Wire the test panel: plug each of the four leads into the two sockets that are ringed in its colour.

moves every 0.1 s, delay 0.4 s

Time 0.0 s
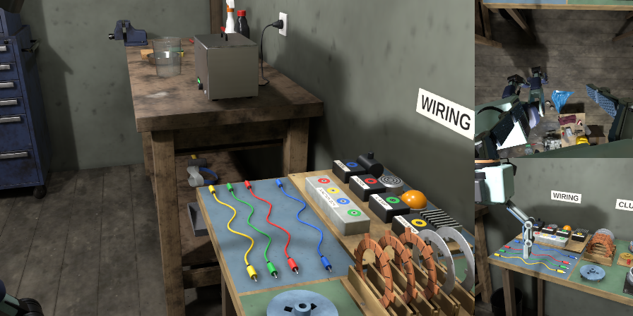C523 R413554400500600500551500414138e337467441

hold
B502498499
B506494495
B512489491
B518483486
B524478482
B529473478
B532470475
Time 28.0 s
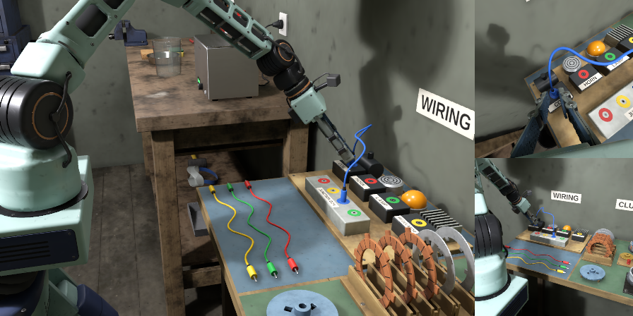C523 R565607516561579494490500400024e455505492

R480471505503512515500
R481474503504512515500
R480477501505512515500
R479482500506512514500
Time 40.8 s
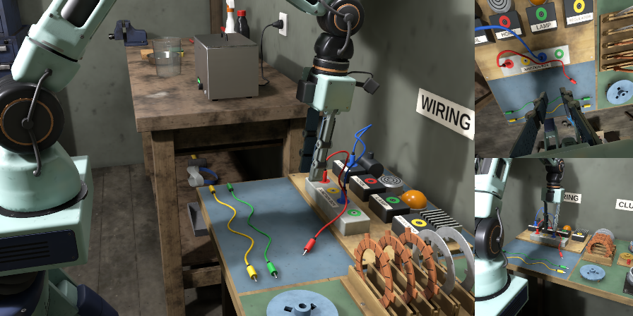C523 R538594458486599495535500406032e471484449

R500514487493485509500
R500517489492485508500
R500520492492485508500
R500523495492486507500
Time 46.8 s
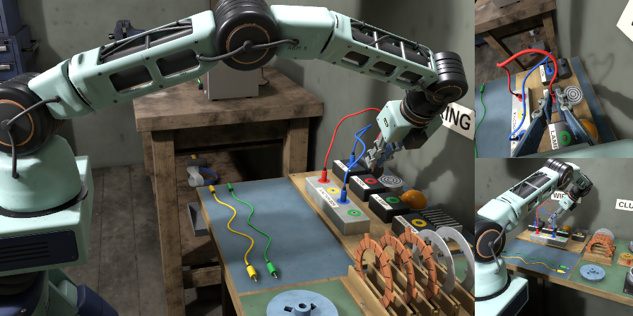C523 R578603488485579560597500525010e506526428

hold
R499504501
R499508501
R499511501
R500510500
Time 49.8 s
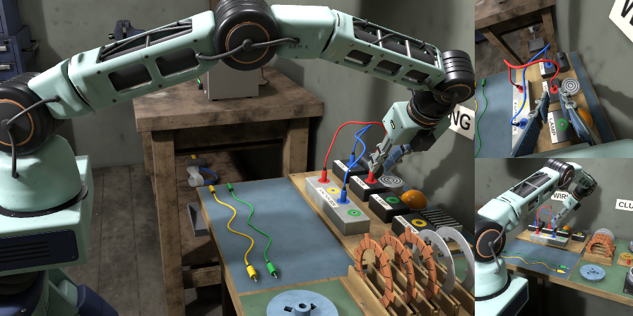C523 R580600481485581557597500525024e506525427

R480470480484500496500
R469486478482499496500
R463496476481499496500
R463500476482500496500
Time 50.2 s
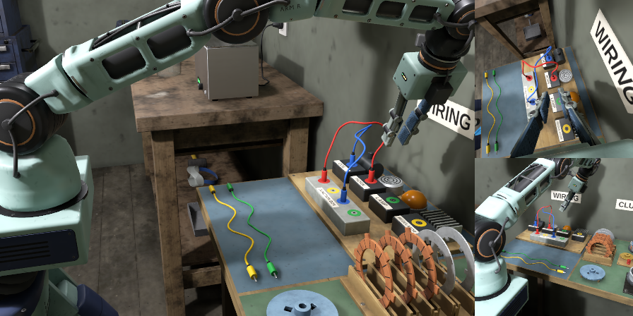C523 R581580470490590542597500525024e502516429

R464505477482500497500
R464509478482500497504
R465512479481500496500
R466514480481500496506
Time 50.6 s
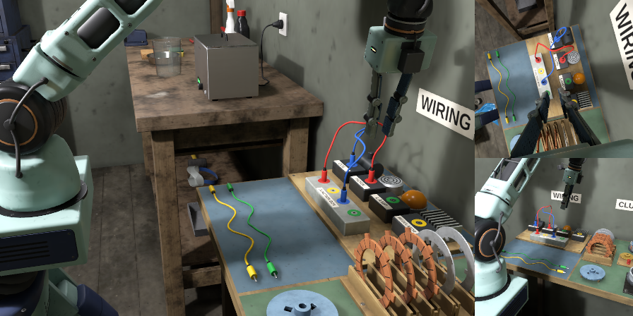C523 R567574460496599517597499525024e487494432

R466516481482500497500
R466517480482500497504
R466517479481500496500
R466517480481500496503
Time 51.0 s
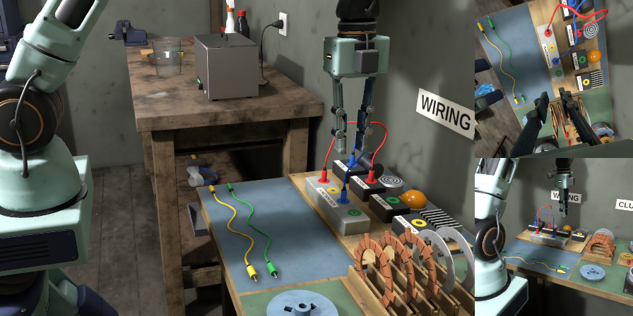C523 R552578450503599490597499525029e471481437

R466517480482500496500
R466518480482500496500
R467520480482500496500
R468525482481500497500
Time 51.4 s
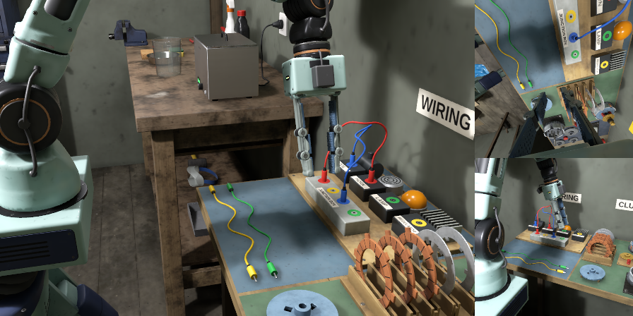C523 R537585441510593464597499525038e460476442

R472534485482500497500
R480541489484501496500
R487541494487501497500e523535545
R495534499492500498500
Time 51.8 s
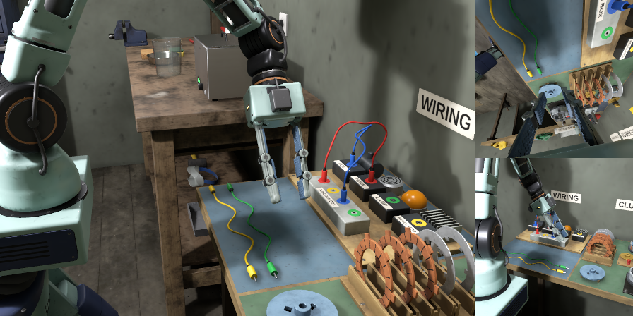C523 R523594432516579441597499525039e455475448

R499523500497500499500
R499515500
R500507500
R500504500
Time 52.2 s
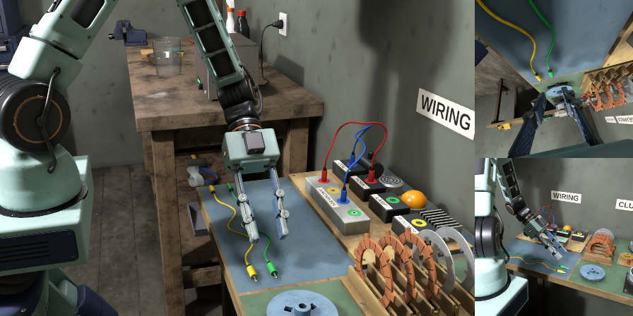C523 R515611428519563425597500525039e463487466

R500502500500500500500
hold
hold
hold
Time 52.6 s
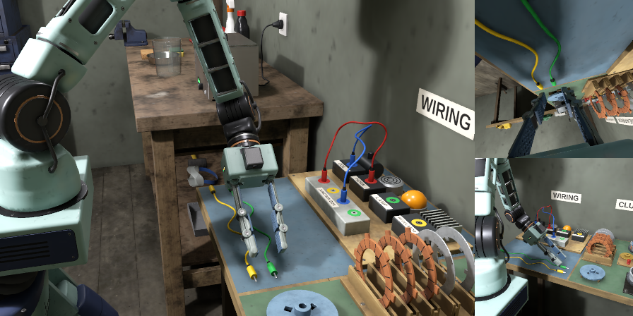C523 R515616428520562424597500525039e467493472

R503508497500500500487
R505516495499500500485
R504517496
R502513499
R500507500
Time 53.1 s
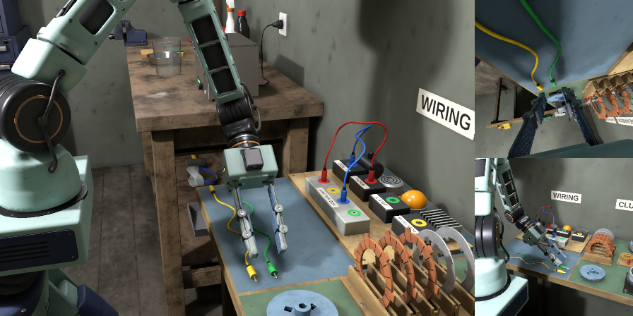C523 R515617428520561424597500525039e467493472

R500503500500500500500
hold
R500501500500500500490
R500501500500500500490
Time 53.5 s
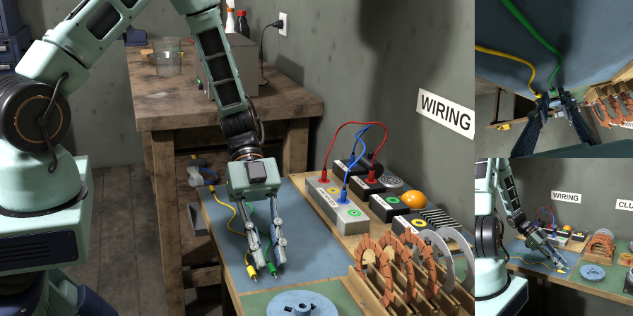C523 R517623427520561423597500525024e471499475

R500501500501500500490
R500501500501500500482
hold
hold
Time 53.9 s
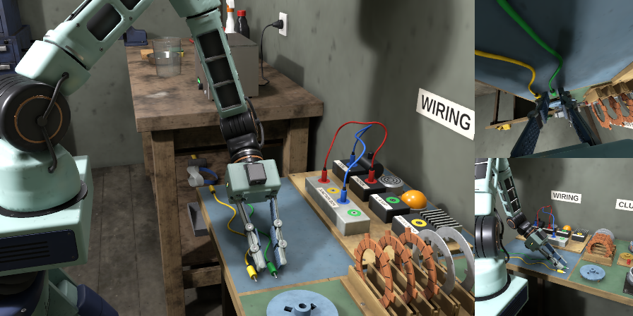C523 R517623427520560423597500525022e471500475

hold
hold
R500499501
R501489501504501501500
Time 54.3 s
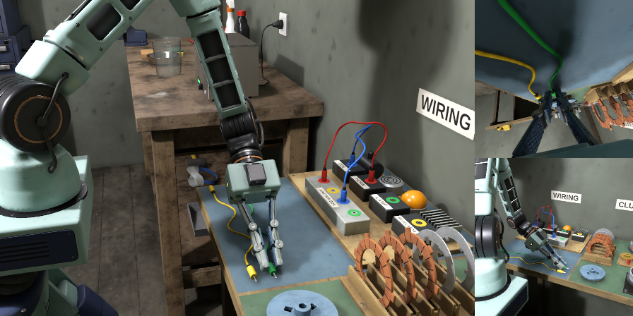C523 R517623427520560423597500525011e471499475

R502478500509502502500
R506473501513506503500
R510473504514509503500
R513477507514511503500
R515480507514512502500
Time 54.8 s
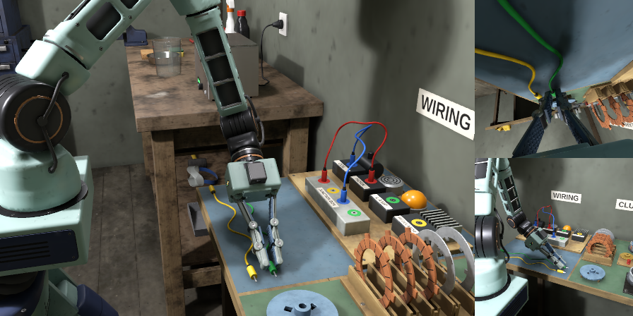C523 R517622427519562424597500525010e470497473

R515481507514512501500
R516481508514512500500
R515482507514512499500
R515484507514511499500
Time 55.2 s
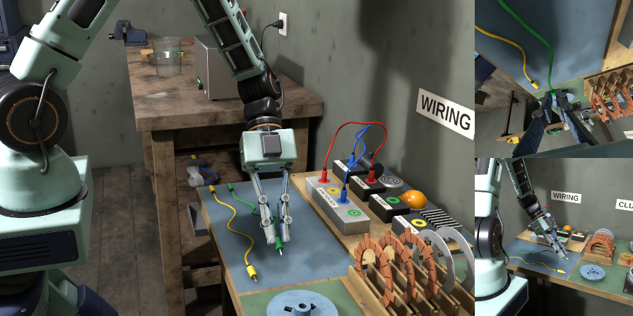C523 R521610429508577437599500513010e467484457

R515485507515511498500
R516487508515512498500
R516489509514512497500
R516491509514512496500
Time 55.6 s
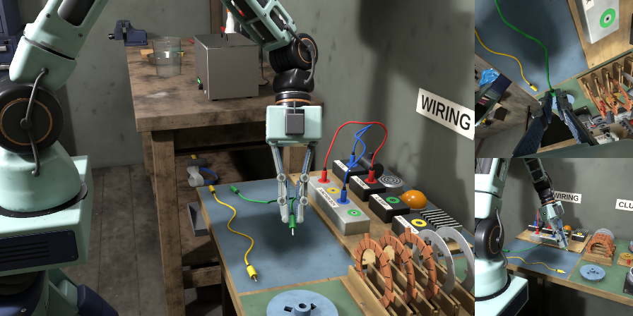C523 R527602432498589454600500494010e467481446

R516493509514512496500
R516494509514512495500
R515496509513512494500
R515497509513512493500
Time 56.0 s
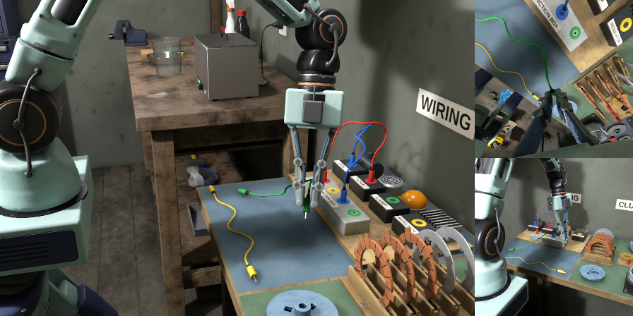C523 R534596436494597476597500477010e467479438

R515499511514510493500
R515499512515507492500
R516499512516504491500
R516499512516501490500
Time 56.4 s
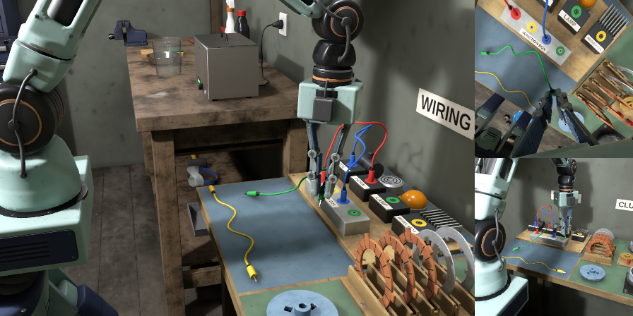C523 R541593440499600497591500459010e467478433

R517500513517500490500
R517501513516500490500
R516506513516500490500
R515511512516500491500
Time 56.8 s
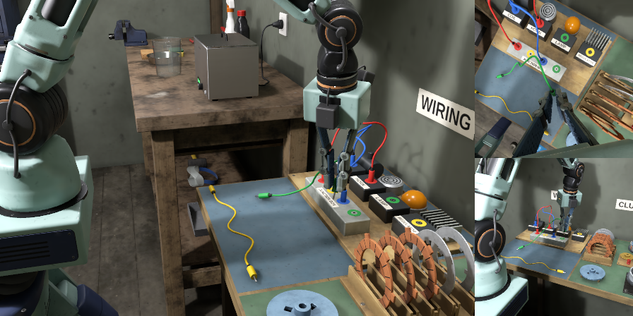C523 R548593445511598518586500449010e466478427

R510518507513500492500
R505523503509500494500
R501520502505500497500
R500514501
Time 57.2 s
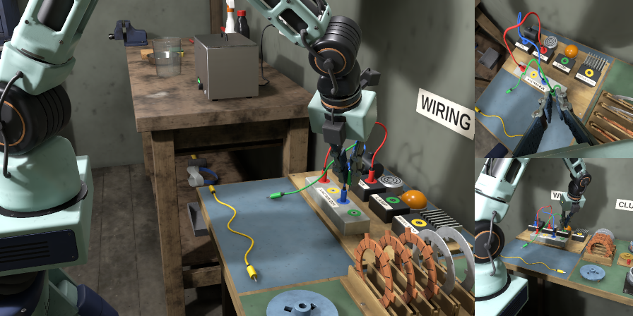C523 R555594451524588541586500449010e468479417

R499507501
R499504500
hold
R500501500
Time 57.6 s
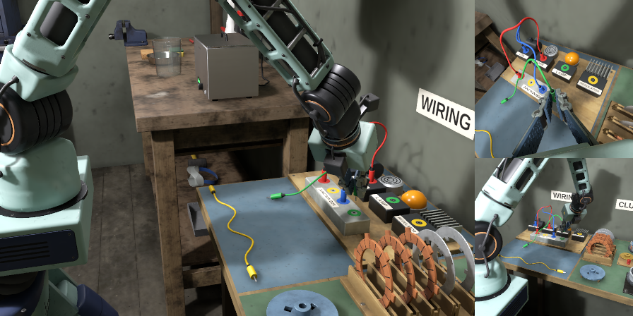C523 R558602452531579553586500449010e474486405

hold
hold
R500504499
R499508498
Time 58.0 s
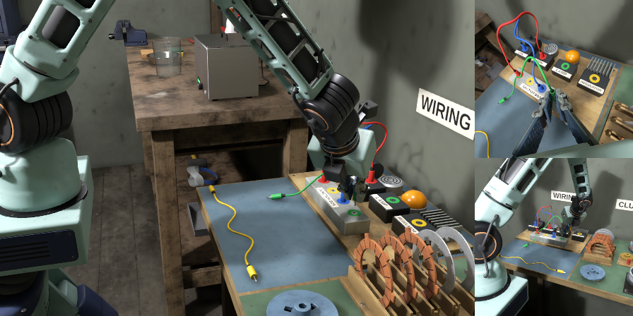C523 R558605453531579553586500449010e475487405

R499510499
R500510500
R500507500
hold
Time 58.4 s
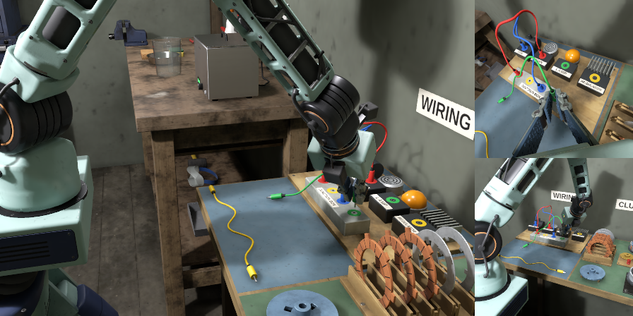C523 R558606452531579553586500449010e476487404

hold
R500506500
R499511500
R499513500
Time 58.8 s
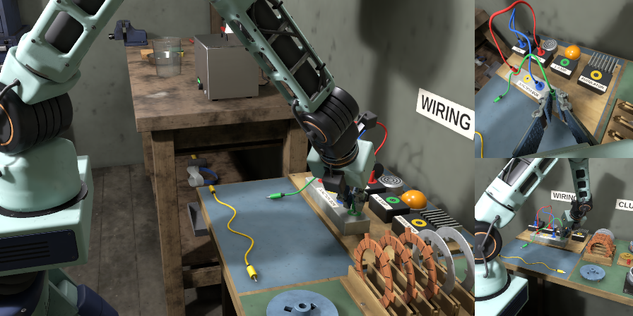C523 R558609452531579553586500449010e478490402

R498513500
R498511499
R498510499
hold
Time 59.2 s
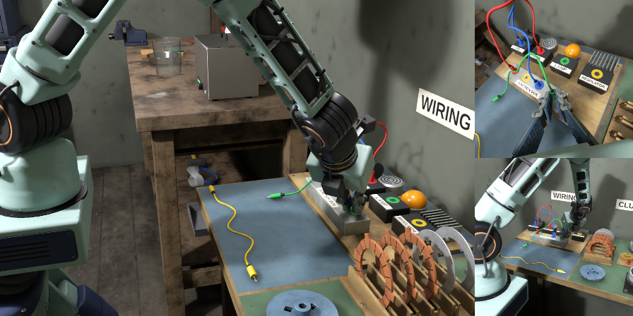C523 R558611452531578553586500449010e479491401

hold
R499504500
R500500500499500502513
R500499500499500501500
hold
